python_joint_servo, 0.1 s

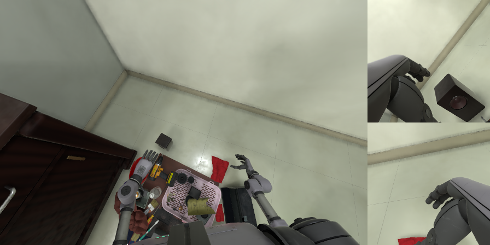R joints -39 22 89 39 -9 50, 222 -380 180, 35 58 -73, 66 -71 -25, 76, tips 15 2 125, 25 92 125, 5 93 125, -15 94 122, -38 93 108. L joints -35 11 96 -89 24 70, 299 189 280, 42 -6 -91, -69 63 -36, 96, tips 15 12 123, 26 -105 124, 5 -106 125, -16 -106 122, -40 -102 103. Torso joints 16. Base. Head -9 69. Camera 215 -9 1104, 36 -5 -93, -15 -99 0
right.servo_j([-0.673, 0.384, 1.558, 0.675, -0.150, 0.878])
right.gripper.move(0.076)
right.move_thumb(0.015, 0.002, 0.125)
right.move_index(0.025, 0.092, 0.125)
right.move_middle(0.005, 0.093, 0.125)
right.move_ring(-0.015, 0.094, 0.122)
right.move_little(-0.038, 0.093, 0.108)
left.servo_j([-0.617, 0.196, 1.678, -1.561, 0.425, 1.229])
left.gripper.move(0.096)
left.move_thumb(0.015, 0.012, 0.123)
left.move_index(0.026, -0.105, 0.124)
left.move_middle(0.005, -0.106, 0.125)
left.move_ring(-0.016, -0.106, 0.122)
left.move_little(-0.040, -0.102, 0.103)
torso.move(0.016)
base.move(0.000, 0.000, 0.000)
head.move(-0.150, 1.200)

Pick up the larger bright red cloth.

right.servo_j([-0.662, 0.359, 1.518, 0.947, -0.053, 0.550])
right.gripper.move(0.078)
right.move_thumb(0.015, 0.000, 0.125)
right.move_index(0.025, 0.093, 0.125)
right.move_ring(-0.015, 0.093, 0.122)
left.servo_j([-0.617, 0.195, 1.678, -1.562, 0.425, 1.230])
head.move(-0.151, 1.200)
